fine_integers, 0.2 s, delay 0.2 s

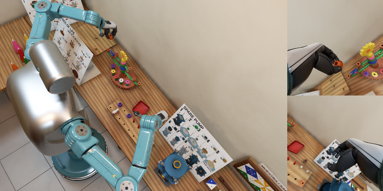R 441 -329 368, 0 0 -100, 99 13 0, 34, tips 15 22 124, 21 71 125, 4 71 126. L 496 302 371, 0 0 -100, -99 -13 0, 16, tips 15 -30 125, 21 -62 125, 4 -60 126. Base. Camera 50 -596 1532, 31 34 -89, 85 -53 10
44056,-32885,36833,-20646,-23633,-31,3396,1524,2236,12425,2104,7117,12542,407,7148,12563,49641,30178,37070,-23635,20661,70,1593,1529,-3014,12450,2138,-6171,12550,398,-6043,12622,0,0,0

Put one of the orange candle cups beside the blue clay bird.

44053,-32898,36818,-20656,-23632,-19,3442,1542,2242,12427,2100,7037,12541,411,7117,12557,50281,35731,32094,-23636,20627,85,132,1524,-3716,12304,2115,-5819,12458,423,-5770,12485,0,1,0
